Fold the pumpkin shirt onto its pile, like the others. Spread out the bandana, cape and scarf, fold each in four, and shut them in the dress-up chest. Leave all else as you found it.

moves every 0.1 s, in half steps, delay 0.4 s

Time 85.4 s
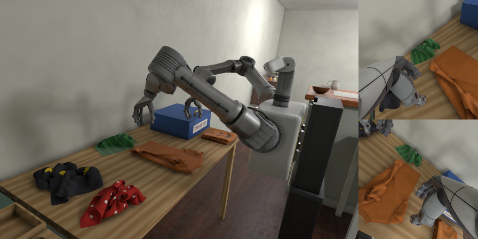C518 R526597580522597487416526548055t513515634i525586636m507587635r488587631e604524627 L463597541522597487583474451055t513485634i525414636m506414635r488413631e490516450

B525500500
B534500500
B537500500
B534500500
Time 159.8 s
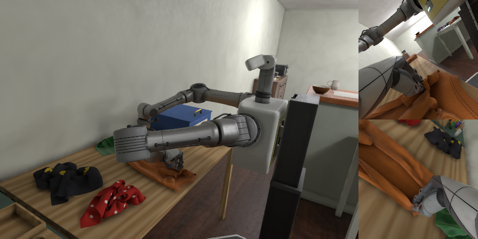C518 R453650573523594526440535428000t517540635i526554636m508555635r489551632e534568609 L509648518528590532441543431000t517458635i526445636m506446637r488449631e468571411

R500496497t506545475 L496496493t506456475
R500496497t506545475 L496496493t506456475
R500496500499500501500t506545475 L496494493t506456475
R500496500t506545475 L496494493t506456475
Rt506545475 L496494493t506456475
R500498497501500501500t506545475 L497494494t506456475
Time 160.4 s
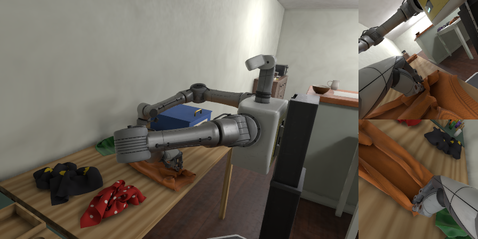C518 R453650573523594526440535428000t517540635i526554636m508555635r489551632e534568608 L508648517528590532441543431000t517458635i526445636m506446637r488449631e469571410

Rt506545475 L499496496499500501500t506456475
Rt506545475 Lt506456475
Rt506545475 Lt506456475
Rt506545475 Lt506456475
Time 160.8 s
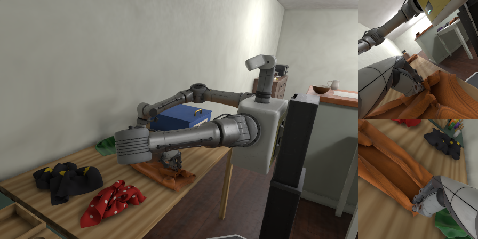C518 R452650573522594526439534428000t517540635i526554636m508555635r489551632e534568608 L506647516528590532441543431000t517458635i526445636m506446637r488449631e470571408

Rt506545476 Lt506456475
R503496500t505538481i494480490m498491495r500504501 Lt505463480i494520490m499510493r500496501
Rt500513493i498502498m499508499r500516502 Lt500489494i499497500m500491499r500483502
Rt497484500i500525501m500527501r500529502 Lt497517499i501477500m500477500r500472502
Rt496473500i501530500m499524501r500528500 Lt495528500i499475500m500475500r500474500
Rt495469501i499527499m499518500r500516498 Lt495532501i499479499m500481499r501485498
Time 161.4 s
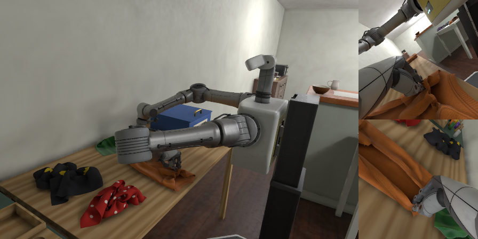C518 R452650572522594526439534428000t517540635i526554636m508555635r489551632e533568608 L506647515527591532441542431000t517458635i526445636m506446637r488449631e470570408

Rt498485500i499513499m499510499r500509498 Lt497516500i498487499m500488499r500490498
Rt500497499i499503499m500506499 Lt499504500i499494499
Rt500501500m500503500
Rt500501500i500499500 Lt500499500r500499500
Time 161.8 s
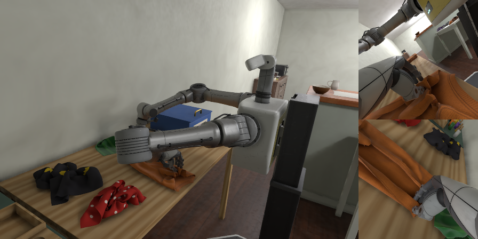C518 R452649572522594526439534428031t515529634i526575636m507577636r489578634e533568608 L506647515527591532441542431028t515470634i526426637m506426636r488423633e470570408

hold
hold
hold
hold
